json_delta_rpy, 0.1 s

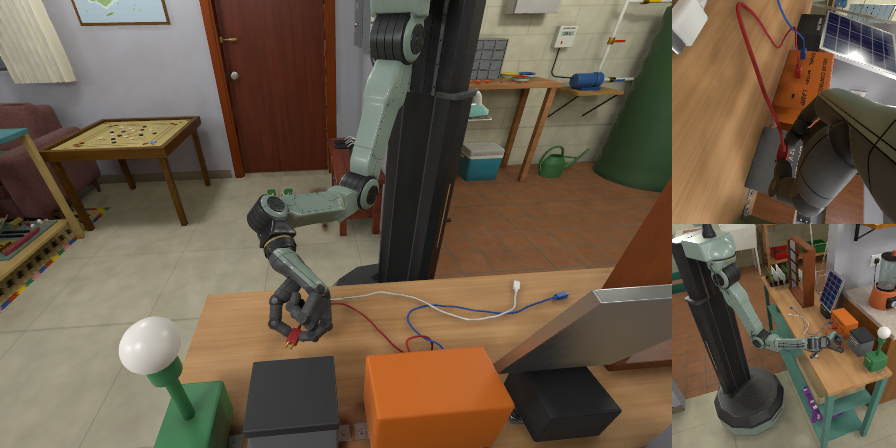R 653 263 68, 71 42 -56, -49 87 3, 7, tips 21 37 128, 24 71 130, 8 54 76, -14 52 68. Base. Camera 837 583 557, -57 -62 -55, -73 68 -1

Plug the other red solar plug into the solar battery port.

{"arm": {"position": {"x": 2.2, "y": 7.7, "z": 1.4}, "rotation": {"roll": -0.4, "pitch": -0.3, "yaw": 2.5}, "grip": 0.00}}
